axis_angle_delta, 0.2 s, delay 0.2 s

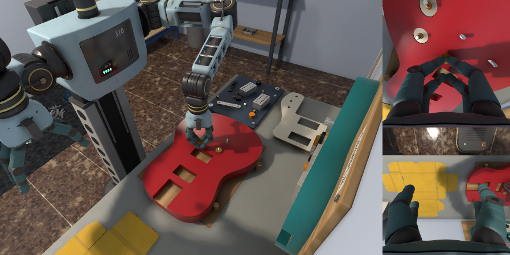R 353 -361 321, 0 0 -100, 0 100 0, 112, tips 19 -66 131, 19 66 131, -19 66 131, -19 -66 131. L 432 17 65, 5 -6 -100, 82 57 0, 4, tips 19 9 132, 19 -11 132, -19 -7 132, -19 7 132. Base. Camera 777 -415 684, -47 53 -71, 80 60 -7

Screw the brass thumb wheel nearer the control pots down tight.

right position: 0.1 0.0 0.0; thumb: 0.0 0.0 0.0; index: 0.0 0.0 0.0; middle: 0.0 0.0 0.0; ring: 0.0 0.0 0.0
left position: -1.8 -0.2 -0.6; rotation: -0.01 0.01 -1.00 58.1; gripper: 0.0; thumb: 0.0 -2.8 -1.7; index: 0.0 3.8 -2.8; middle: 0.0 3.7 -2.9; ring: 0.0 -3.8 -2.8
base: 0.0 0.0 0.0
